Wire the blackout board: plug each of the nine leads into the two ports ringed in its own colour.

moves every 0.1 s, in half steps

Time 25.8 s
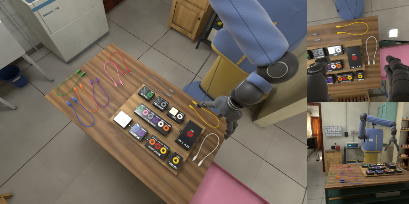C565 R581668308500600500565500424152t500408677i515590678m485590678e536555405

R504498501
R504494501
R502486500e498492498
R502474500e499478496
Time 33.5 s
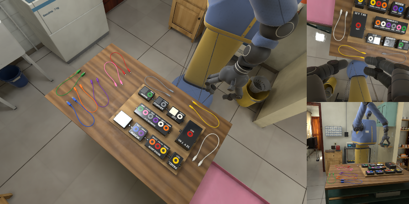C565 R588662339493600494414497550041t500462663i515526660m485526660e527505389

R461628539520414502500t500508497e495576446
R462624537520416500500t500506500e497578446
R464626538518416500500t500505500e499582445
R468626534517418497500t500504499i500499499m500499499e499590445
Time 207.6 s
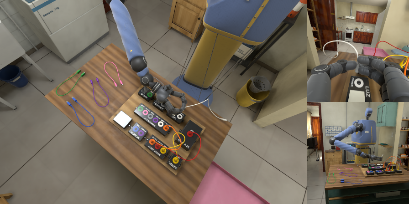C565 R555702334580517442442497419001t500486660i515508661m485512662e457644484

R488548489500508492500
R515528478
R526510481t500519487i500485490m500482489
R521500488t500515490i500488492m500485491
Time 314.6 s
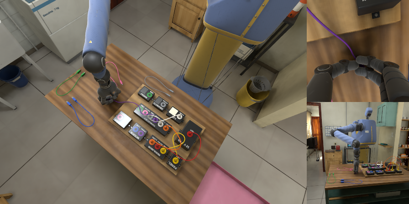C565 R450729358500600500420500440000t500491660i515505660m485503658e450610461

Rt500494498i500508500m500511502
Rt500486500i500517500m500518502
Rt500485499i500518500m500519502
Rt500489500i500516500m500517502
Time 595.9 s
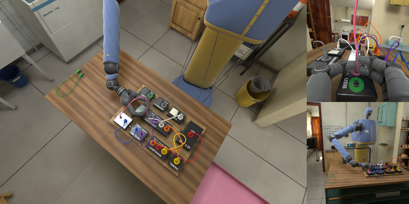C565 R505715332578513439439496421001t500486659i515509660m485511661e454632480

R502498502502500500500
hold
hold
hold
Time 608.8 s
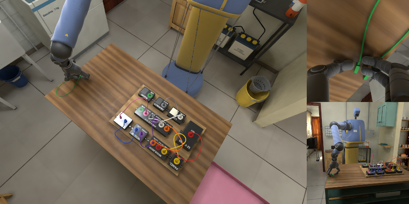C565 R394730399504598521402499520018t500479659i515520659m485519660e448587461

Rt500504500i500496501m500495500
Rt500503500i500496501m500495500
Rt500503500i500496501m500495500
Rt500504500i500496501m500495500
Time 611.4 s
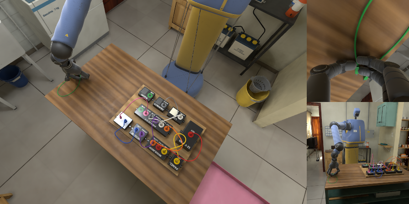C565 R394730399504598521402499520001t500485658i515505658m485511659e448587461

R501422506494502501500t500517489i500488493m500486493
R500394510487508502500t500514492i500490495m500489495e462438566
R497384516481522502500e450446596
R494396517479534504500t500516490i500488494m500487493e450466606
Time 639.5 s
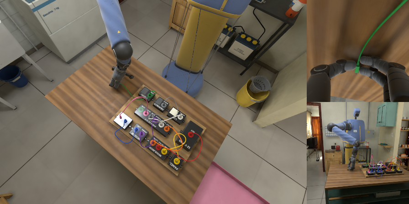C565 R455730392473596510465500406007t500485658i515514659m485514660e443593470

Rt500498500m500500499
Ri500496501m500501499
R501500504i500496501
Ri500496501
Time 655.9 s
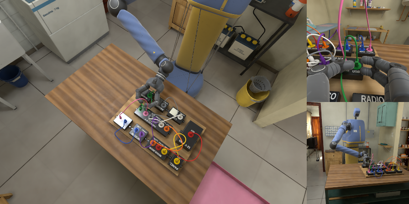C565 R500710344448536423418503557014t500480659i515517660m485517660e458659483

R517452538e485470493
R514440540t500501500e484464491
R510426539e482458486
R505412538e482448480
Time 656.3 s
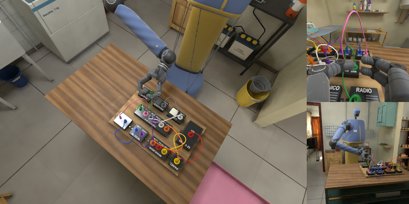C565 R502697353448536422417503556013t500481659i515517660m485517660e454650481

R504412531e488460481
R504430521e502514509
R503454513e521574537
R500468510e532600552
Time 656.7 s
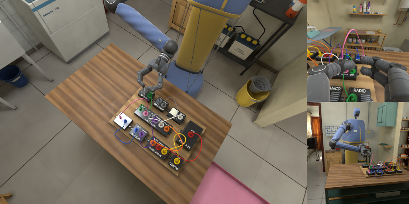C565 R502685357449537423417503556013t500481659i515517660m485517660e454652482

R498468510e536596552
R498468510e537584546
R500468508e537574540
R500466510e543576537
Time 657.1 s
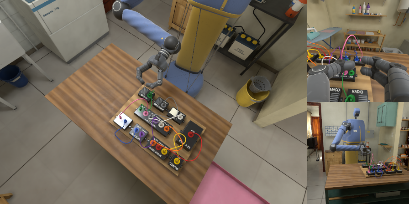C565 R501679358448537423418503557013t500482659i515517660m485517660e462670491

R500452512e559590539
R494442517e582602537
R492440517e592598527
R493446515e591584516
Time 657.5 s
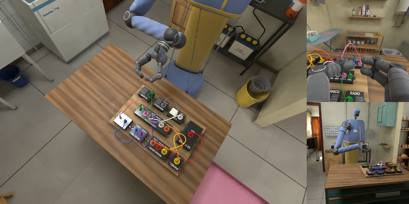C565 R499669361449537422417503556013t500482659i515517660m485517660e478689497

R496460511e578564508
R499476506e550538504
R502486502e526518503
Re507508504
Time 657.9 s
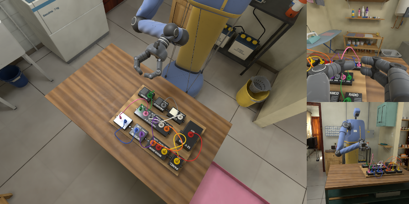C565 R498663362448536423418503557013t500482659i515517660m485517660e490698497

hold
hold
hold
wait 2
R506496501
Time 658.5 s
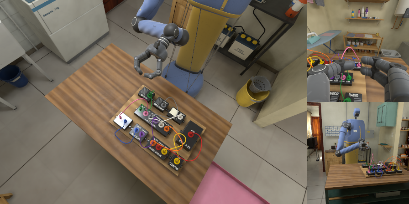C565 R498663362448536423418503557013t500482659i515517660m485517660e491699497

hold
hold
hold
R499494506t500491500i500509500m500508500e506506509
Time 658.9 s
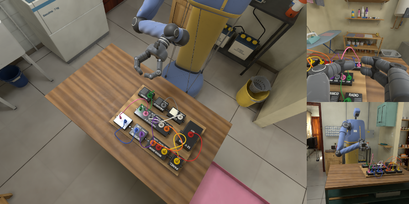C565 R498663362448536423418503557013t500482659i515517660m485517660e491699497

R490494510500502500500t500483501i500517500m500517500e517516516
R476494518500506500500t500481506i500524512m500524512e534530525
R460492527500508500500t500480515i500519516m500519516e553540531
R443494537500512502500t500486516e572550537
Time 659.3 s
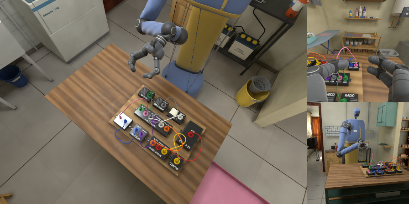C565 R492663365445536424420503560056t500462666i515540671m485540670e500705500

R429494547500514502500i500507508m500507508e587554536
R424494552498516502500e598552530
R421492555498516502500e606546522
R423492560500518502500e613540509
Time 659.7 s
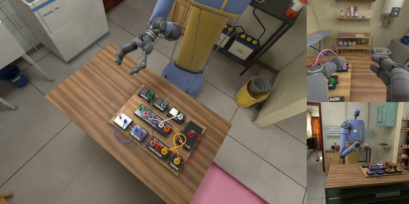C565 R475662376438536430426503567071t500453677i515547678m485547678e520716506

R424494562500518502500t500499500e604530499
R428496563500518502500t500499500e558518506
R430494563500518502500
R435492558500516502500
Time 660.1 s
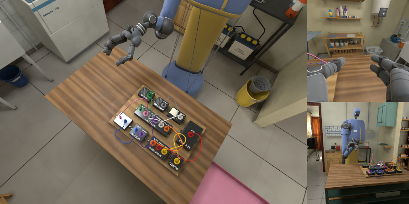C565 R459661389430536438434503575072t500452677i515547678m485547678e533720507

R447494550500512500500e505504507
R459494543500510500500e532506494
R473494533500510502500e528504493
R488494520e508502500
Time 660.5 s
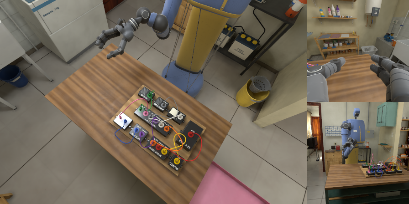C565 R449661398427536442439503579072t500452677i515547678m485547678e536721508

R496496509
R499496504
hold
hold
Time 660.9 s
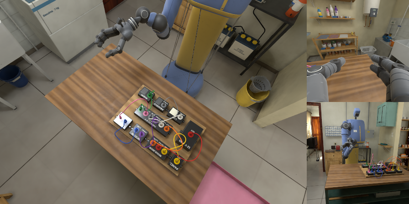C565 R447661399425536444441503580072t500452677i515547678m485547678e536721508

R504496501
hold
hold
hold
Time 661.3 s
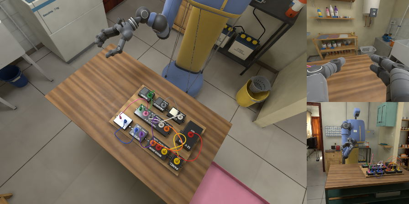C565 R447661399425535444441503581072t500452677i515547678m485547678e536721508

hold
hold
hold
hold
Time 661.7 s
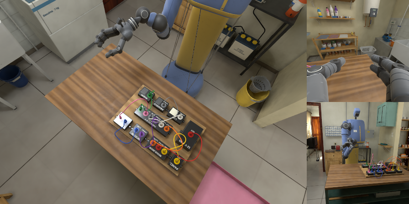C565 R447661399425535444441503581072t500452677i515547678m485547678e536721508

done
